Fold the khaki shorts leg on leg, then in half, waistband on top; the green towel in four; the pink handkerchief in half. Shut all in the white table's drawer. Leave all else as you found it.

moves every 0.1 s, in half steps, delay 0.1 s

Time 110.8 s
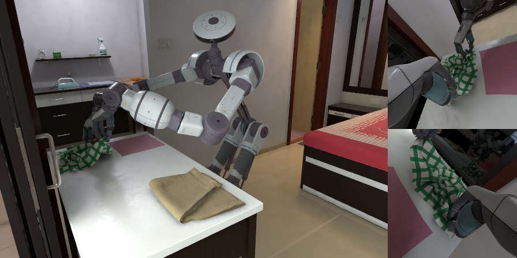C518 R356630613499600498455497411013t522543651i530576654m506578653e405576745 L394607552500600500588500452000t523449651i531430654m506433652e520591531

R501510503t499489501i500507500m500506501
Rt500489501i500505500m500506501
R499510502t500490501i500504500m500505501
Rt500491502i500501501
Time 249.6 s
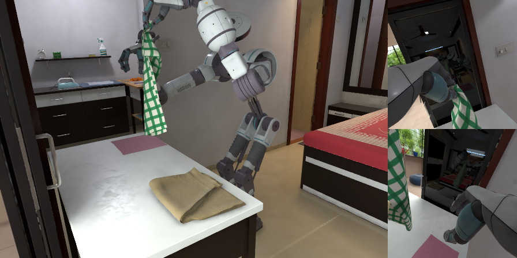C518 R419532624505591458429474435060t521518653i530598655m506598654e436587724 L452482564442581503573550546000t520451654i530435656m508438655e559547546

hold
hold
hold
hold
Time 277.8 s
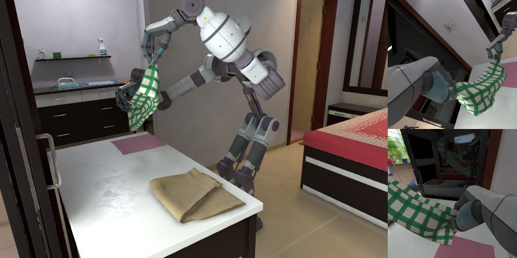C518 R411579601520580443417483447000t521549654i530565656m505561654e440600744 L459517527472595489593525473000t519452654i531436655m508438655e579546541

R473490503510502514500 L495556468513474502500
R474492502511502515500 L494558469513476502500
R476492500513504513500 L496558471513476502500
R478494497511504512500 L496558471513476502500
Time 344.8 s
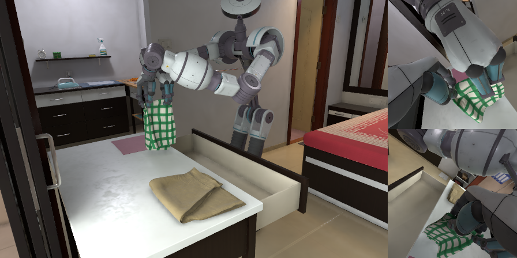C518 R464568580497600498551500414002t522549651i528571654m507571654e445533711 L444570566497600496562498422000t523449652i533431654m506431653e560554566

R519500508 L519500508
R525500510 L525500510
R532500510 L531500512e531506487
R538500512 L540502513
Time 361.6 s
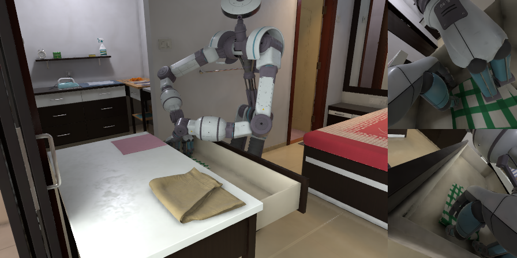C518 R483672663491599495551500414031t521532653i530584654m506584654e448559780 L462674648491599491562499422030t521467653i530417654m506417654e590614608

Lm500492500
hold
hold
hold
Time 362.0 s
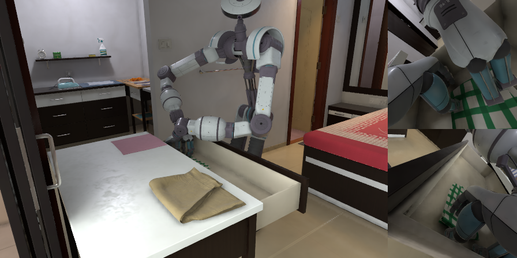C518 R483672663491599495551500414048t521524653i530593654m506593654e448559780 L462674649491599491562499422049t521476653i530407654m506407654e590614608

R500492500 L499494502
R499484502 L501486503
R498476503 L498476503
R497472505 L498472503
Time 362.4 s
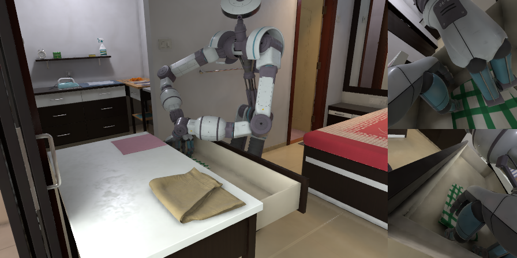C518 R483670663491599495551500414049t521523653i530593654m506593654e448558781 L462672649491599491562499422050t521477653i530407654m506407655e590613608

R498470503 L498470503
R498470503 L499470504
R499476504 L498474503501500498500
R499480504 L498478503
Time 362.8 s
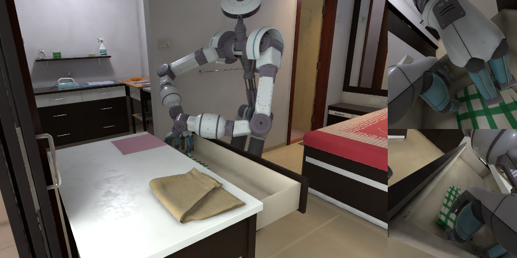C518 R482664664491599495551500414049t521523653i530593654m506593654e447555783 L462667649491599491562499422050t521477653i530407654m506407654e589613606

R499490502
L498494503
R500500500
Lm500498500
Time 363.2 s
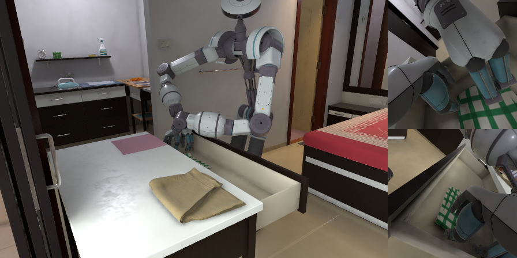C518 R482662664491599495551500414049t521523653i530593654m506593654e447554784 L462664650491599492562499422049t521477653i530407654m506408654e588612606

Lm500497500
R500498500 L499498502
R501494498 L500494500
R502486497 L501486498m500496500
R505476493e496488499 L502476497
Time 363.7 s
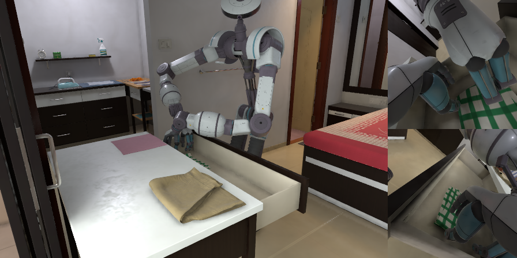C518 R482661664491599495551500414049t521523653i530593654m506593654e447554784 L462663649491599492562499422050t521477653i530407654m506407654e588612606

R507466490e494484498 L505468493
R506458487e492482497 L508460488
R506450487e493482500 L509452487m500502500
R505438486e491476503 L507442486
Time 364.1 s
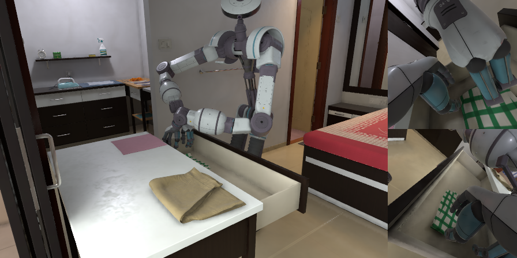C518 R483654662491599495551500414049t521523653i530593654m506593654e446551784 L463656648491599492562499422051t521477653i530407654m506404654e589611603

R505428489t501498500i500501500m500501500e489470505 L504430488t500501500i500499500m500501500
R504422491e489466505 L502424489
R503420492i500502500m500502500e490462508 L501420491i500498500m500499500
R500418493m500501500e491460506 L500418490i500499500
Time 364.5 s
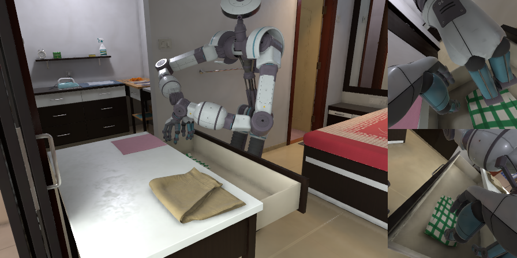C518 R485639660491599495551500414051t521522653i530594654m506594654e444546785 L463642645491599492562499422052t521478653i530406654m506406654e588608599

R500424493t500498500m500501500e491462506 L495422489t501502500i500498500m500499500
R499430494m500501500e492466504 L492430490i500499500m500499500
R497442493t500497500i500502500m500502500e492470502 L488442489501502498500t500503500i500498500m500498500
R490452490502500497500 L480452486502504497500t500502500m500498500
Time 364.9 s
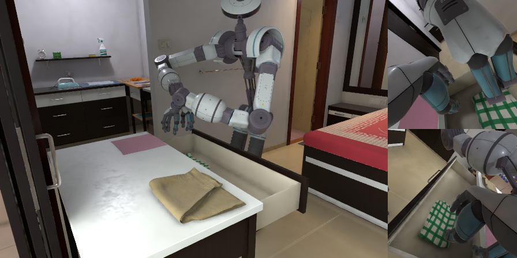C518 R485624659491599495551500414054t521520653i530595654m506595654e442538786 L463627643491599492562499422055t522479653i530405654m506405654e584604595

R479460485502500494500t500497500i500503500m500503500 L468458480503506495500t500503500i500497500m500497500
R464464478502500494500 L453462470503508495500
R454468471503500495500t500497500i499503500m500503500 L440466461505508493500t500503500i500497500m500497500
R444472464505500493500 L429470456503508492500
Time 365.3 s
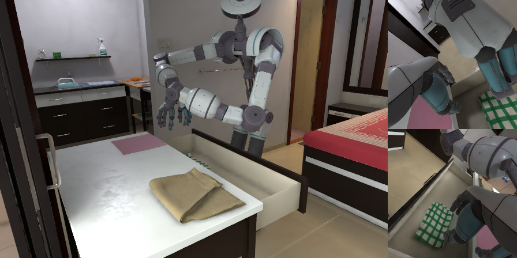C518 R480616655494600496551499414060t521518653i530598654m506598654e441533785 L456618639494600494559499419060t521482653i530402654m506402654e575599592

R440474461505500493500t500497500i500503500m500503500 L422472451503508492500t500503500i500497500m500497500
R435480460503502495500t500497500i500503500e489488466 L419478452503510495500t500503500i500497500m500497500
R437486461502502494500m500502500e491490464 L421484453503508495500
R438490462501500496500t500498500i500502500m500502500 L426490456502506497500t500503500i500498500m500498500
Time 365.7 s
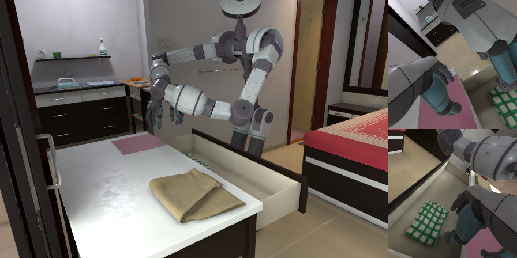C518 R468611648498600499550500414066t521515653i530601654m506601654e439531778 L440614629498600498553499415067t521485653i530399654m506398654e560590592

R440498464502500497500 L429494456501504498500t500502500
R440504464i500501500 L429504456
R437510461 L424508455
R433510459499500502500e497510459 L421510453
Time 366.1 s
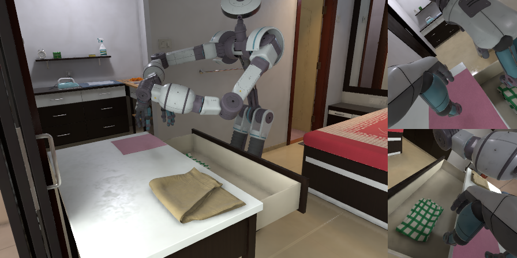C518 R456611640501600500550500414069t521513653i530603654m506603654e438531771 L426614620501600499551499414070t521487653i530397654m506397654e546581594

R435516460e496510456 L422514454
R437518461e498512457 L426518456
R445524467e500518461 L434522462
R453524473e502516465 L442522465
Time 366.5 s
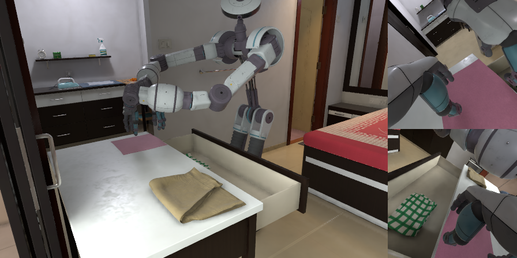C518 R443614632501600500551500414069t521513653i530603654m506603654e437534762 L411617610501600499551499414070t521487653i530397654m506397654e531570599

R464526478e503516471 L453524473
R475530483e503518478 L465530481
R484534489e502520482 L475534487
R490536493e504518488 L478536492
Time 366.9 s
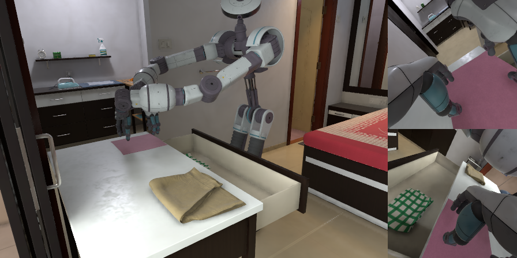C518 R437620627501600500551500414069t521513653i530603654m506603654e438538755 L403622605501600499551499414070t521487653i530397654m506397654e520560606

R493532493 L482530495
R497528493 L488526499
R498522499 L496522499
R500514500 L497516501
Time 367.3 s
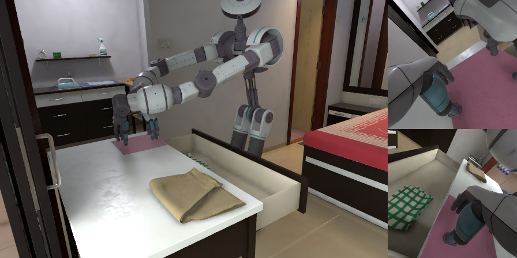C518 R435626626500600500551500414069t521513653i530603654m506603654e439541753 L400628604501600499551499414070t521487653i530397654m506397654e513554611

R498506499 L498508499
hold
L500502500
hold
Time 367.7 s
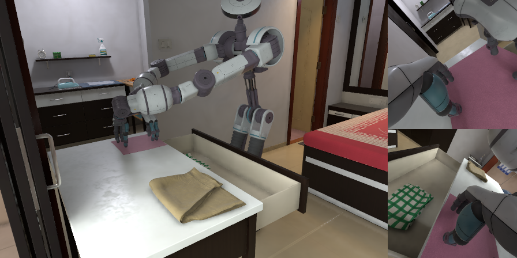C518 R435628626500600500551500414069t521513653i530603654m506603654e439543752 L400630604500600498551498414070t521487653i530397654m506397654e512553613

R500500500
hold
R502504501 L500502500
R500506500 L500506500
R500508500 L500508500
R500506500 L500508500
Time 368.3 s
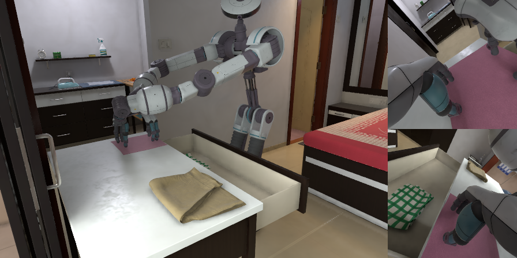C518 R435628626500600500550500414069t521513653i530603654m506603654e439543752 L400630604500600498551498414070t521487653i530397654m506397654e512553613

R500506500 L500506500
R500506500 L500506500
R500508500 L498506499
R500508500 L498508499
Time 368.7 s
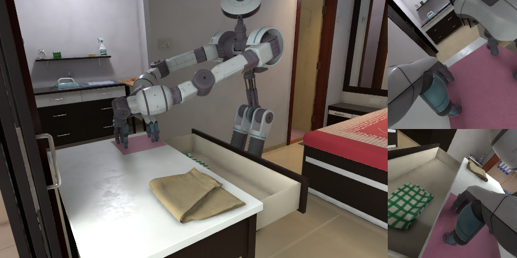C518 R435630626500600500550500414069t521513653i530603654m506603654e439544752 L400632604500600498551498414070t521487653i530397654m506397654e511552614

R500508500 L500506500
L500508500
hold
Li500499500
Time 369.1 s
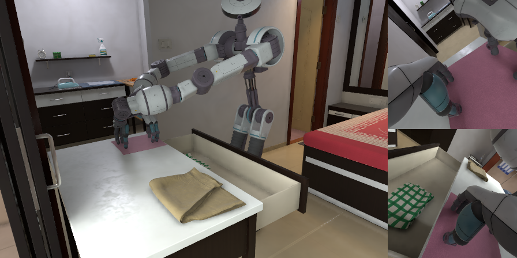C518 R435630626500600500550500414069t521513653i530603654m506603654e439544752 L400632604500600498551499414070t521487653i530397654m506397654e510550615

Ri500501500m500501500
Rt501499500 Lm500499500
Rt501499501 Lt501500500
hold
Lm500499501
hold
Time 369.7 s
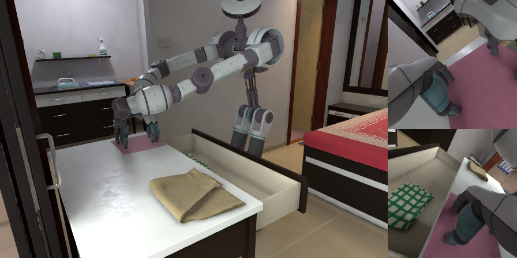C518 R435630626500600500550500414070t521513653i530603654m506603654e439544752 L400632604500600498551499414070t521487653i530397654m506397654e509550616

Ri501501501 Li500499501
R500506500500500500500 L500506500501498498500
hold
R500506500503498499500t500502500i500498500m500497501 Lt500499500m500500501
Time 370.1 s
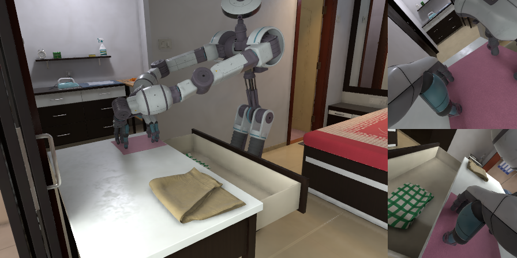C518 R435630626499600500550500414070t522513654i530603655m506604654e439544752 L400632604500600499551499414070t521487653i530397655m506397655e510550615

Rt500511499i500493499m500496500 Lt500490500i500506500m500503500
Rt501524497i500484498m500492499 Lt501480499i500512499m500506499
Rt502534493i500477496m500488497 Lt502473496i500517497m500509498
Rt502523495i500483497m500488498 L500506500t502471495i500519497m500512498
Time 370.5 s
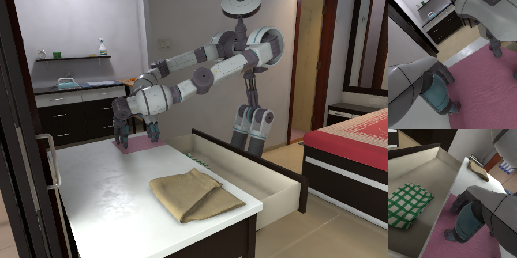C518 R435630626500600501551501414047t522527652i530593654m506598654e439544751 L400632604500600499551499414054t522476653i530404655m506401654e510550615

Rt500508498i500491499m500491499 Lt501483497m500511499
R498502499t499495502i500499501m500494501 Lt499498500i500505500
R500504500t499492503i500502502 L501504498t499505502i500500501m500505501
Rt499493503m500498502 Lt499507502
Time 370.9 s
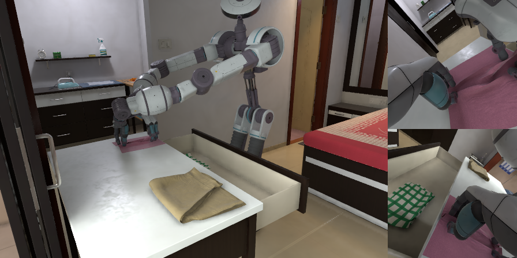C518 R435630626500600501551501414022t522541650i530580652m506586653e439544751 L399633604501600499551499414021t523457650i530419653m506413653e510551615

R502508501t499495502m500499501 L500506500t499506502i500498501
Rt499489502i500511502m500505502 L499508502i500499501m500502501
R498502499500500500500t500485502i500516502m500510502 L498502499t500504501
Rt500479501i500522501m500516501 Lt500503501
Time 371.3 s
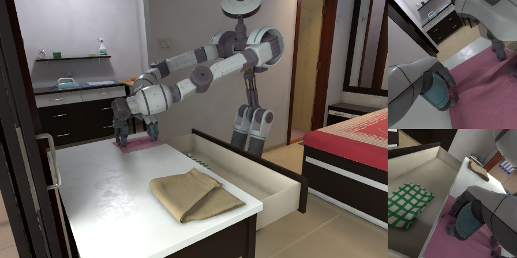C518 R435630626499600501551501414031t521533652i530584654m506586654e439544751 L400632604500600499551499414026t522463652i530418653m506416654e509548616

Rt500483500i500521500m500517500 Lt500501501m500501500
Rt500493500i500516500m500513500
Rt499500500i500509500m500509500 Li500501500
Rt500503500i500501500m500504500 Li500501500m500501500
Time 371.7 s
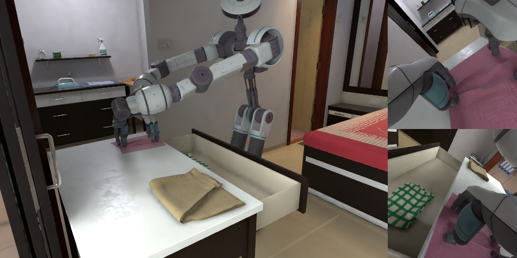C518 R435630626500600501551501414070t521515653i530607654m506603654e439544751 L399632604501600499551499414027t522464653i530417654m506417654e509548616

Ri500493500m500502500
Ri500491500m500499501
Ri500491500m500498501 Lt499501500i500499500
Ri500492500m500497501
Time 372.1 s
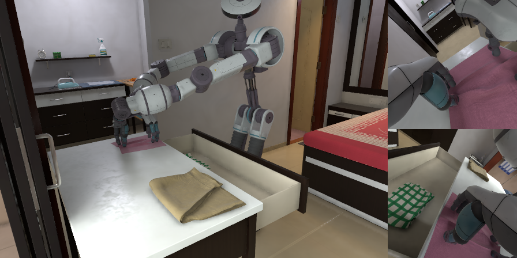C518 R435630626500600500551501414065t521517653i530602654m506605654e439544751 L399632604501600499551499414026t522464653i530418654m506418654e509548616

Ri500496500m500496500 Lt499502500
Ri500499500m500495500
Rt500499500i500503500m500496500
Lt499502501
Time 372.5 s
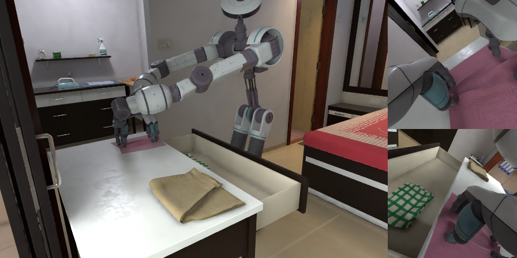C518 R435630626500600500551501414061t521518653i530597654m506601654e439544751 L399632604501600499551499414026t522464652i530418654m506418654e509548616

R499506502 L500506500t499503501i500499501m500499500
R500508500t500499500
L501508498
Lt499503500
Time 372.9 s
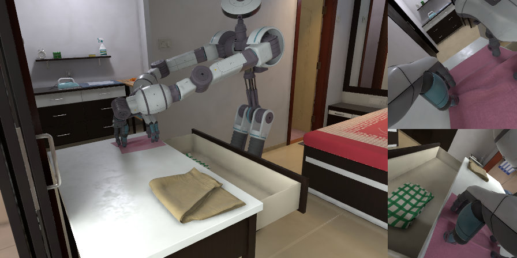C518 R435630626499600500551500414063t521517653i530599654m506600654e439544751 L399632604501600499551499414027t522465653i530418654m506417654e508548617

R499508502t500502500i500498500m500497500 Lt499504500
Rt501505500i500497500m500498500 Li501498500
Rt501513499i500492499m500496499 Lt500504501
Rt502521497i500486499m500493499 Lt500503501
Rt502524496i500484498m500491499 L499506497
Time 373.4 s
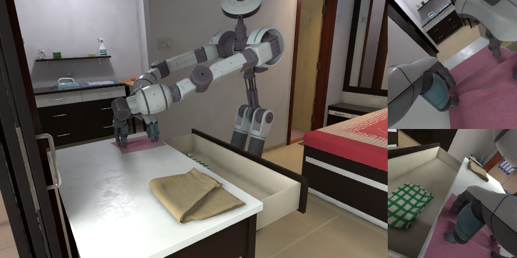C518 R435630626500600500551500414057t521520653i530597654m506598654e439544751 L399632604500600499551499414030t521467653i530417654m506417654e508548617

Rt501518496i500487498m500491499
Rt500508499i500492499
Rt499497501i500500501m500499500 Li499499501
Rt499486503i500508502m500503501
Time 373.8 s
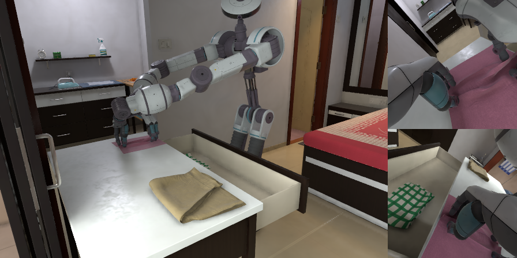C518 R435630626500600500551501414021t523543649i530582652m506588653e439544751 L399632604501600499551499414030t522467653i530416654m506417654e508548617

Rt499481504i500511502m500505502 Lt500504501
Ri500512502
Rt499490501i500511501m500503501 Lt500502500i500499500
Rt499494500i500508501m500503500
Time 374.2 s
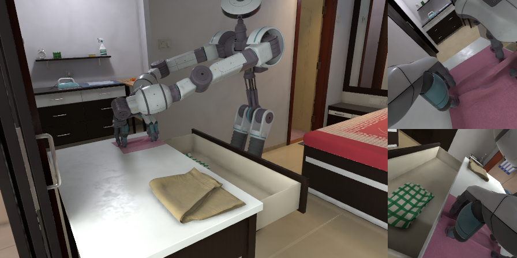C518 R435630626500600501551501414042t522528653i530589654m506591654e439544751 L399632604501600499551499414032t521469654i530417655m506417654e508548617

Rt499495500i500507501
Lt500501500
Rt500500501 Li500499500
Rt500504500i500501500m500498500
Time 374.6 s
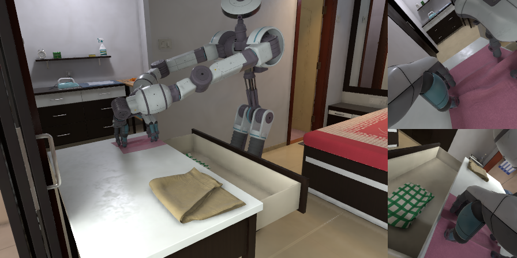C518 R435630626500600500551500414052t521521653i530593655m506594654e439544751 L399632604501600499551499414032t521469653i530417655m506417654e508548617

Rt501507499i500497500m500499500 Lt500500501
Rt501518497i500489498m500495499
Rt502526494i500483497m500492498
Rt502528492i500480495m500490497 Li500501500
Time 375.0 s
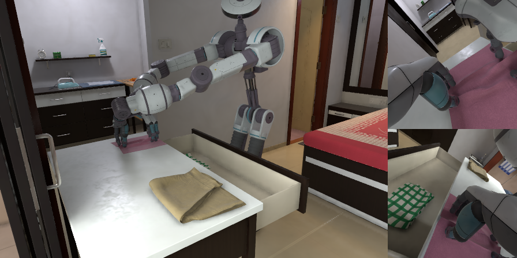C518 R435630626500600500551500414037t522532652i530589654m506591654e439544751 L399632604501600499551499414031t522468654i530416655m506417654e508548617

Rt502520494i500485496m500491498 Lt499501500
Rt500505499i500494499m500494500
R498504499t499494503i500502502m500498501 Lt499500499
R500506500t499490505i500503503m500499502 L501506498
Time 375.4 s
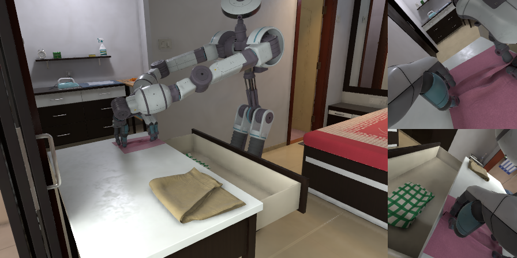C518 R435631626499600501551501414003t523553647i530573650m506581652e439544751 L399632604501600498551498414031t522468654i530417655m506417654e508548617

R500508500t499491504i500504502
Rt499493503i500504502 L501506498
Ri500504502m500500501 L501508498
Rt499495502
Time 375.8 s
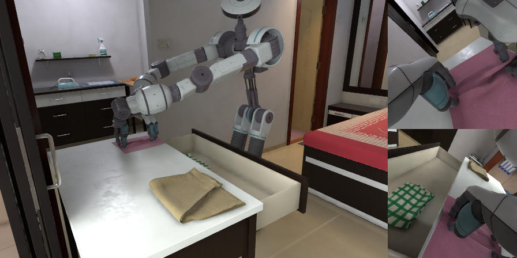C518 R435630626499600500551501414012t522544651i530574652m506580653e440544751 L399632604501600499551499414031t521468653i530417655m506417654e509548616

Rt499493502i500506502m500502501
R499510502t499489502i500510502m500505501
R499508502t499487502i500512502m500506501 Lt501500500i501500500
Rt500487502i500511502m500506501 L499510497
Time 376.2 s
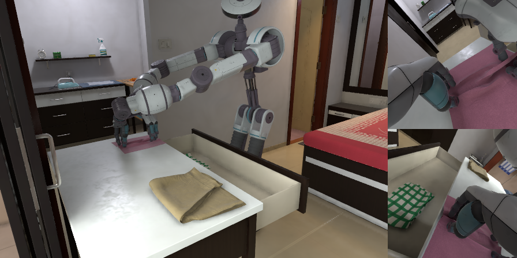C518 R435630626500600501551501414020t522539652i530578653m506582654e440544751 L400632604500600499551499414031t521468653i530417655m506417654e509548616

Rt500489501i500510501 Lt501500501
Rt500491500i501508501m500503500 L501508498
R498508499t500493500i501508501m500501500
Rt500501500i500501501m500498500 L499508497
